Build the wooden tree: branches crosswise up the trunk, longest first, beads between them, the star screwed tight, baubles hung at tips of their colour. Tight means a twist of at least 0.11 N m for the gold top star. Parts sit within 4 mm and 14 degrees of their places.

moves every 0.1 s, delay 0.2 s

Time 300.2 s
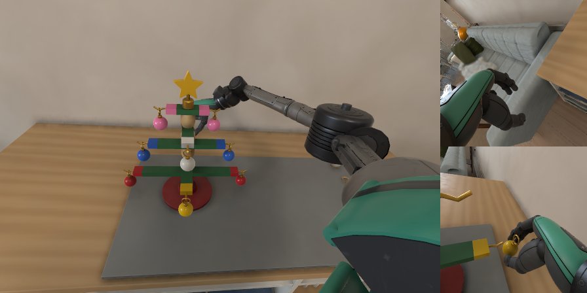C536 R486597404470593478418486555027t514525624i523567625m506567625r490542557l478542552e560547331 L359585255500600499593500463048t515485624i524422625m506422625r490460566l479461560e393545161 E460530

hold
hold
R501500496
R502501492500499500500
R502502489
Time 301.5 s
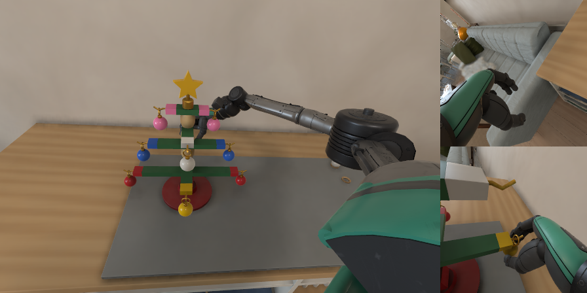C536 R486601395470593478418487555027t514525624i523567625m506567625r490542557l478542552e570547328 L359585255500600499593500463048t515485624i524422625m506422625r490460566l479461560e393545161 E460530

hold
Rt501506499i500497499
Rt500502500i500499500m500499500
Rt500499500i500501500m500501500
Rt500499500i500502500m500502500
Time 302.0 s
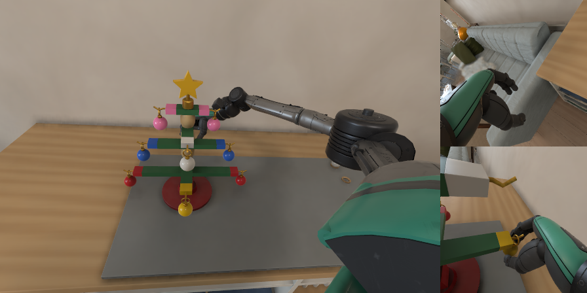C536 R486602395470593478418487555027t515525624i524567625m506567625r490542557l478542552e570547328 L359585255500600499593500463048t515485624i524422625m506422625r490460566l479461560e393545161 E460530

R502497503t500498500i500502500m500502500
R506494507t500498500i500503500m500503500
R513489512500501500500t500495500i500506500m500506500r500499501l500499501
R520487515500504500500t500492500i500509500m500509500r500499504l500500503
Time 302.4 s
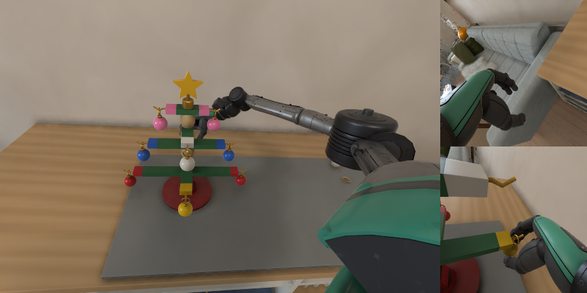C536 R487601396470593478418487555031t514523625i524569625m506569626r490542557l478542552e569547328 L359585255500600499593500463048t515485624i524422625m506422625r490460566l479461560e393545161 E460530

R530491512499512500500l501498505
R540496507498519500500t501496500l500499503
R547500503498525500500r501498504l501498503
R550502501498528500500l501499503
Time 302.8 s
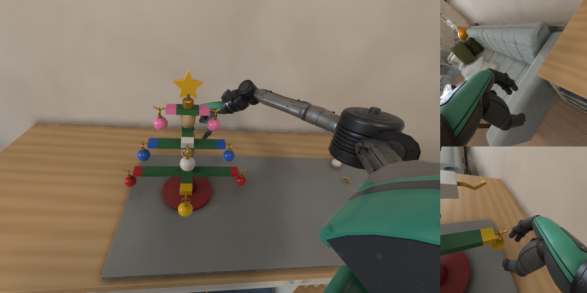C536 R495597401468593480422487562046t514516625i524578625m506578626r490541560l478541555e573546327 L359585255500600499593499463048t515485624i524422625m506422625r490460566l479461560e393545161 E460530

R551503500498530500500r500499503
R550503499498530500500r500500502
R546502499498529500500l500500501
R544503499498529500500r500501501
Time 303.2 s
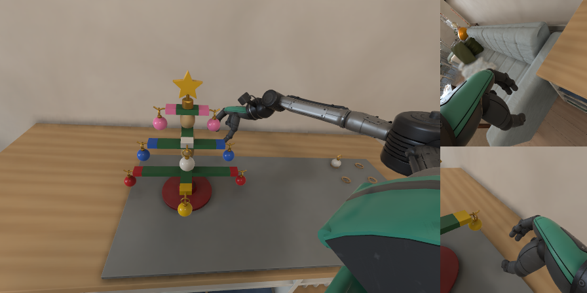C536 R516598402462592491453489588049t515515625i524578625m506579626r490539564l479539559e591541317 L359585255500600499593500463048t515485624i524422625m506422625r490460566l479461560e393545161 E460530

R545504500497529500500
R547504500497529500500
R549504501498530500500e514498484
R550505501498531500500
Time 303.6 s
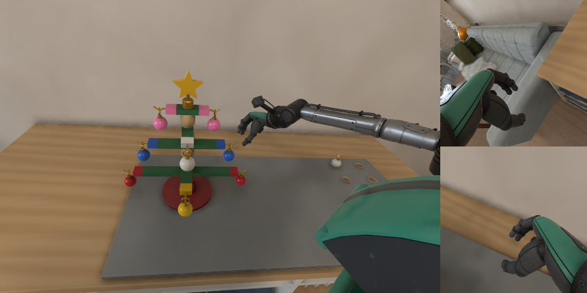C536 R536599402461592505494492600049t515515625i524579625m506579626r490540566l479539560e601537307 L359585255500600499593500463048t515485624i524422625m506422625r490460566l479461560e393545161 E460530

R549504502497530500500
R550505501497530500500
R550504501497530500500
R549504501497530500500
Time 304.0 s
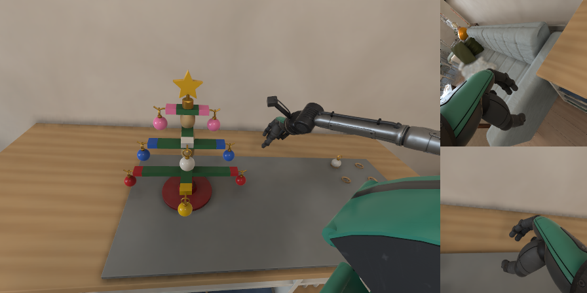C536 R557601403466592519538495592049t515515625i524579625m506579626r490540566l479539560e606536301 L359585255500600499593500463048t515485624i524422625m506422625r490460566l479461560e393545161 E460530

R549504502497531499500
R549504502498531499500
R549504503498530500500
R549505503497530500500
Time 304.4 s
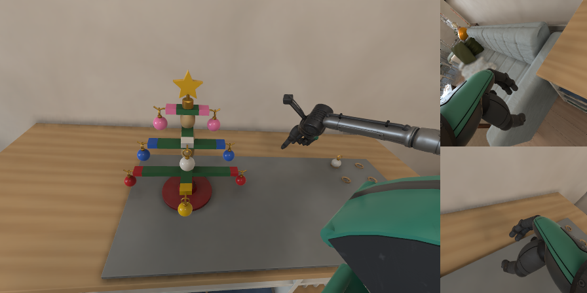C536 R579603403476593528574498567049t515515625i524579625m506579626r490540566l479539560e607535299 L359585255500600499593500463048t515485624i524422625m506422625r490460566l479461560e393545161 E460530

R549505502497530500500
R550504502497531499500
R550504502497531499500
R548504503497530500500
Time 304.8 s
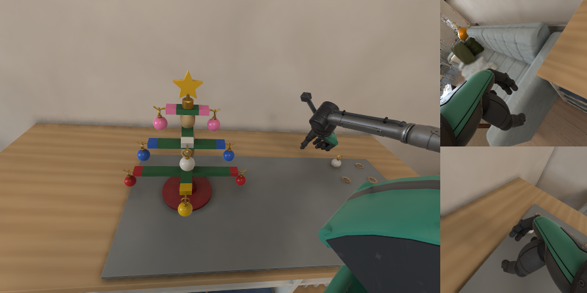C536 R601605404490594533596500529049t515515625i524579625m506579626r490540566l479539560e605536303 L359585255500600499593500463048t515485624i524422625m506422625r490460566l479461560e393545161 E460530

R547505501498527500500
R543507499498524499500
R530508499499516499500
R514508500499508500500
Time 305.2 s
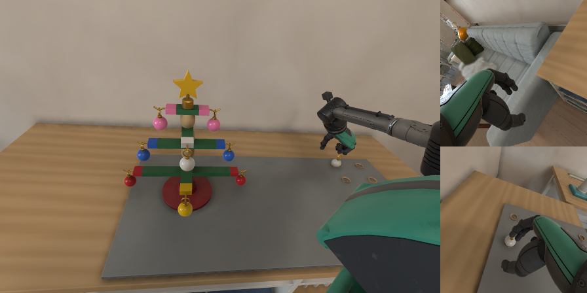C536 R622606405504595531599501485049t515515625i524579625m506579626r490540566l479539560e598539311 L359585255500600499593500463048t515485624i524422625m506422625r490460566l479461560e393545161 E460530

R505505500
R501502500500501499500
hold
hold
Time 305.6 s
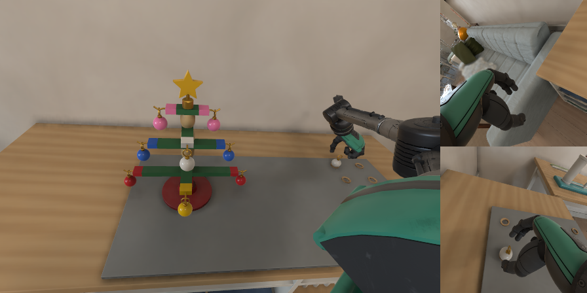C536 R631609404509595529595500470049t515515625i524579625m506579626r490540566l479539560e592542316 L359585255500600499593500463048t515485624i524422625m506422625r490460566l479461560e393545161 E460530

R501505500
R501512499t500503500i500497500m500496500
R502519499500500501500t500505500i500495500m500494500
R502524499t500505500i500495500m500494500
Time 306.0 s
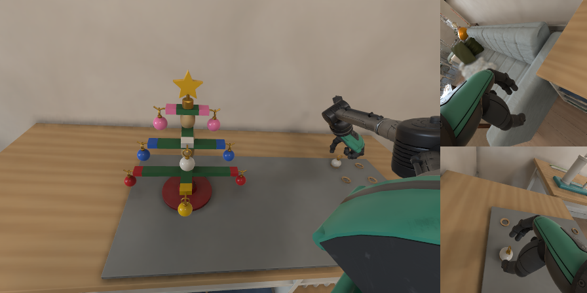C536 R631610404510595529595499470049t515515625i524579625m506579626r490540566l479539560e591543317 L359585255500600499593500463048t515485624i524422625m506422625r490460566l479461560e393545161 E460530

R500522499t500505500i500495500m500494500
R500515500t500504500i500495500m500494500
R500507500t500505500i500495500m500494500
Rt500505500i500495500m500494500
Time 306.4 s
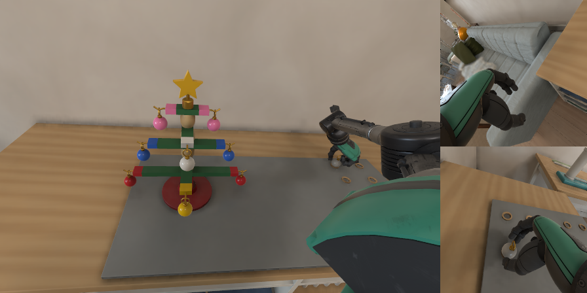C536 R632619404509595529595500470037t515520625i524573625m506572626r490540566l479539560e588546318 L359585255500600499593500463048t515485624i524422625m506422625r490460566l479461560e393545161 E460530

Rt500505500i500495500m500494500
Rt499500500i500495500m500499499
Rt500504499i500499500m500497499
Rt500509498i499498499m500495498r500500499l500500498
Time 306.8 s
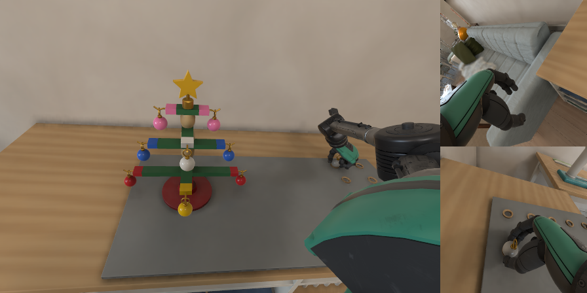C536 R632621404509595529595500470028t516523625i524567626m506566626r490540566l479539560e587547319 L359585255500600499593500463048t515485624i524422625m506422625r490460566l479461560e393545161 E460530

Rm500496499r500500497
Rl501500497
Rr500500497
R500500500r500500497l500500498
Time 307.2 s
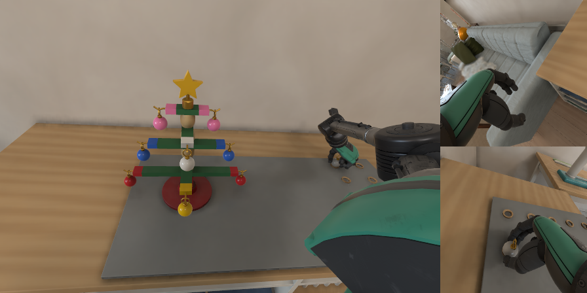C536 R632621404509595529595500470027t515524625i524566625m506566626r490540564l479539558e587547319 L359585255500600499593500463048t515485624i524422625m506422625r490460566l479461560e393545161 E460530

hold
Rr500501498l500501498
R500499500
R500493500
R499486500500499500500
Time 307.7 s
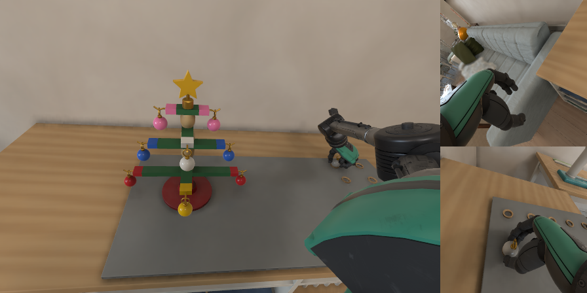C536 R632621404509595529595500470027t515524625i524567625m506566626r491541560l479540555e587547319 L359585255500600499593500463048t515485624i524422625m506422625r490460566l479461560e393545161 E460530

R494477499500496500500
R487472499500492500500
R476475498499484499500
R465481497499477499500i500497499m500495498r499501499l500500499
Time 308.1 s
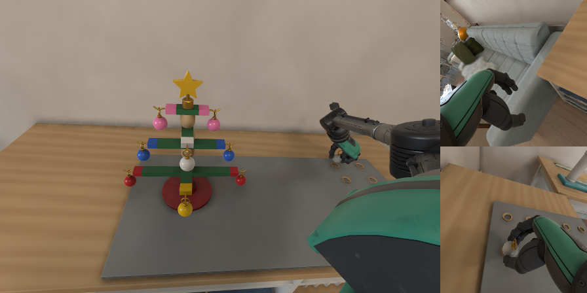C536 R630614404508595529596500474027t515524625i523567625m506566626r491541560l479540554e591544316 L359585255500600499593500463048t515485624i524422625m506422625r490460566l479461560e393545161 E460530

R459486497500473500500t500509498i500496499r499501498l500501499
R457487497500472500500m500494498l500501498
R456488496500472500500m500495498r500501498
R456488496499471500500
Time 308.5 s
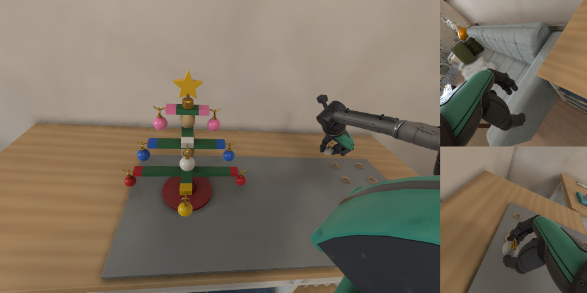C536 R614606403499596530600498507027t515524625i524566625m506565626r490542558l478541553e601537307 L359585255500600499593500463048t515485624i524422625m506422625r490460566l479461560e393545161 E460530

R456488497499471500500
R456488497499471500500
R456488498500471501500
R456488498500471501500e505500492
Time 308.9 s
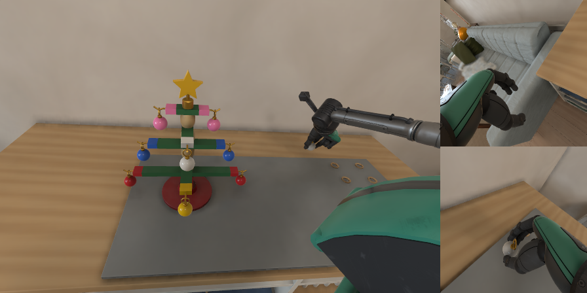C536 R595601402489596526588497548027t515524625i524566625m506565626r490543557l478541552e606533301 L359585255500600499593500463048t515485624i524422625m506422625r490460566l479461560e393545161 E460530

R456487497500472500500
R456487497499472500500
R456487498499471500500
R456487498500471500500
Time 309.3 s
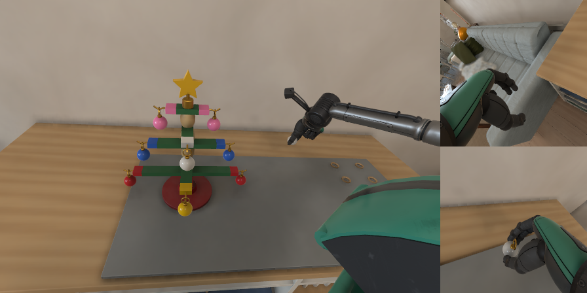C536 R576596400480596518560498580027t515524625i524566625m506565626r490543557l478541552e608533297 L359585255500600499593500463048t515485624i524422625m506422625r490460566l479461560e393545161 E460530

R455488498500471500500
R455488498500471500500
R455488498499471500500
R455487498499471499500
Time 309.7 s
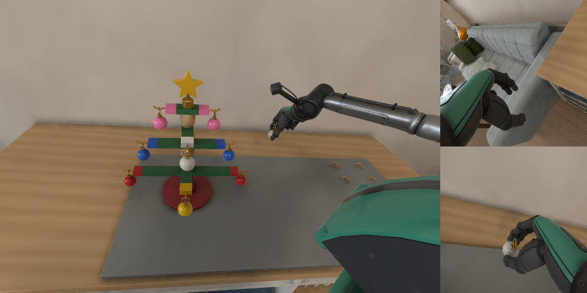C536 R556591399475596507521498598027t515524625i524566625m506565626r490543557l478541552e607533299 L359585255500600499593500463048t515485624i524422625m506422625r490460566l479461560e393545161 E460530

R456487498500471499500
R456488497500471500500
R455488497500472500500
R454488498500472500500t501510498
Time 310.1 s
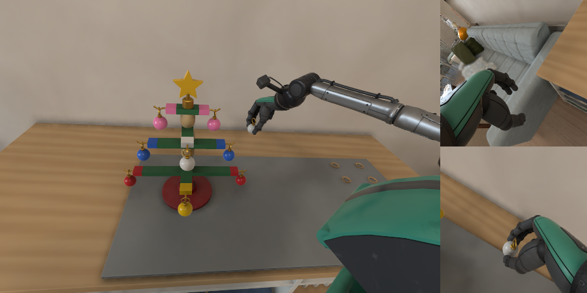C536 R537585398475597495478499598027t515524625i524566625m506565626r490543557l478541552e602535306 L359585255500600499593500463048t515485624i524422625m506422625r490460566l479461560e393545161 E460530

R454488498499471500500
R455488498499471499500
R455487497500471499500e461503528
R454487497501471500500e457500526
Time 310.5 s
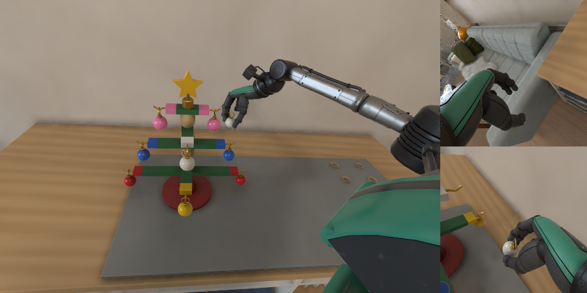C536 R517581397480597484440501580027t516524625i524566625m506565626r490543557l478541552e592538316 L359585255500600499593500463048t515485624i524422625m506422625r490460566l479461560e393545161 E460530

R454487497500472500500
R455488497500472499500
R460490495500475499500
R466493493500479500500
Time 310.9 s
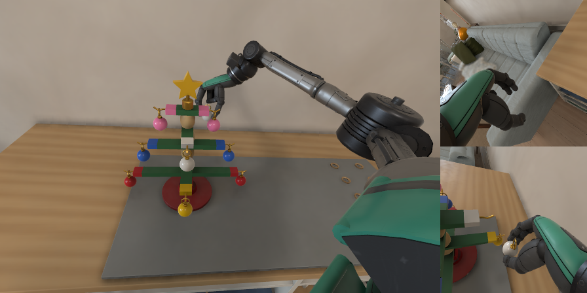C536 R497576396489597477412501547027t516524625i524566625m506565626r490543557l478541552e573540327 L359585255500600499593500463048t515485624i524422625m506422625r490460566l479461560e393545161 E460530

R479496493500486500500
R490499493500493500500
hold
hold
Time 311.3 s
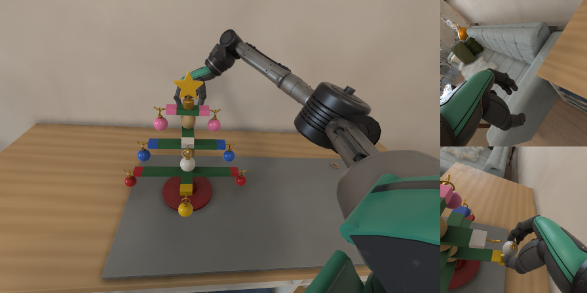C536 R485573393496597475402502522027t516524625i524566625m506565626r490543557l478541552e554539332 L359585255500600499593499463048t515485624i524422625m506422625r490460566l479461560e393545161 E460530

hold
hold
R500500495500499500500
R500500490500498500500
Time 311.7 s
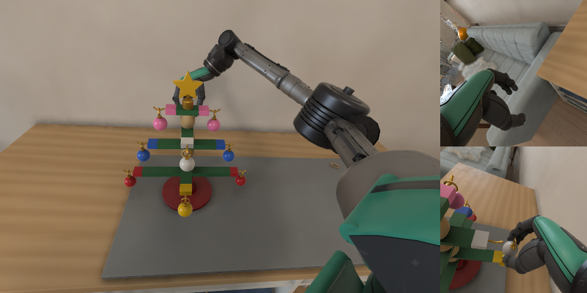C536 R485573392496597475402502521027t516524625i524566625m506565626r490543557l478541552e554539332 L359585255500600499593500463048t515485624i524422625m506422625r490460566l479461560e393545161 E460530

R500501487500498500500
R501502486
R501504486500499500500
R501506489
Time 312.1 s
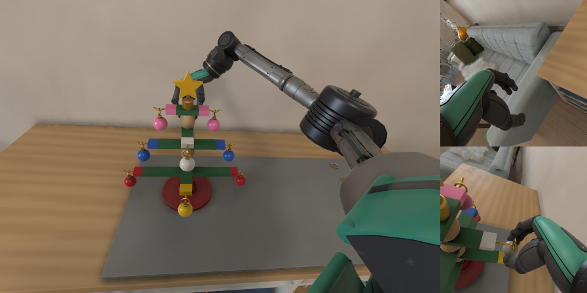C536 R485574388497597475402502519027t516524625i524566625m506565626r490543557l478541552e557540332 L359585255500600499593500463048t515485624i524422625m506422625r490460566l479461560e393545161 E460530

R501506493
R501506496
hold
hold
